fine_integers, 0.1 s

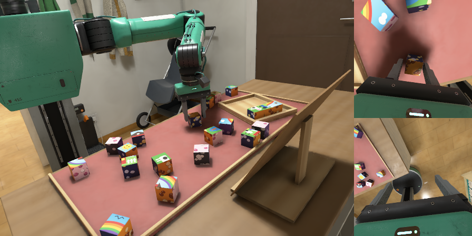R 515 -199 330, 0 0 -100, 0 -100 0, 110. L 407 451 44, 0 1 -100, -26 -97 -1, 52. Base. Camera 1077 73 385, -83 38 -41, 46 88 -11
51456,-19884,33048,31399,-15,-30,11000,40694,45129,4441,-31027,4120,68,5193,0,0,0

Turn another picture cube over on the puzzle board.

51470,-19884,33031,31406,-13,-18,11000,40421,44985,4441,-31018,4124,56,3493,9,0,4
